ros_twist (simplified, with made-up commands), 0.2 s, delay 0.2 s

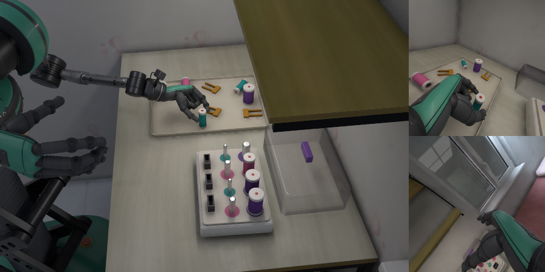R 466 -158 506, 51 84 -16, 84 -53 -10, 96, tips 15 -12 123, 21 106 124, 4 106 125, -13 107 122, -28 104 102. L 495 379 57, 71 -26 -65, -34 -94 0, 25, tips 15 -19 124, 15 -74 125, 7 -44 74, -10 -40 66, -21 -40 59. Base. Camera 790 -550 946, -21 67 -71, 96 27 -3

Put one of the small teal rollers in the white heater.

right_twist: {linear: {x: 0.000, y: 0.000, z: 0.000}, angular: {x: 0.00, y: 0.00, z: 0.00}}
right_gripper: {position: 0.096}
right_thumb: {thumb_x: 0.000, thumb_y: 0.000, thumb_z: 0.000}
right_index: {index_x: 0.000, index_y: 0.000, index_z: 0.000}
right_middle: {middle_x: 0.000, middle_y: 0.000, middle_z: 0.000}
right_ring: {ring_x: 0.000, ring_y: 0.000, ring_z: 0.000}
right_little: {little_x: 0.000, little_y: 0.000, little_z: 0.000}
left_twist: {linear: {x: 0.000, y: 0.000, z: 0.000}, angular: {x: 0.00, y: 0.00, z: 0.00}}
left_gripper: {position: 0.015}
left_thumb: {thumb_x: 0.000, thumb_y: -0.009, thumb_z: 0.000}
left_index: {index_x: 0.000, index_y: 0.015, index_z: 0.000}
left_middle: {middle_x: 0.000, middle_y: 0.000, middle_z: 0.000}
left_ring: {ring_x: 0.000, ring_y: 0.000, ring_z: 0.000}
left_little: {little_x: 0.000, little_y: 0.000, little_z: 0.000}
cmd_vel: {linear: {x: 0.000, y: 0.000}, angular: {z: 0.00}}
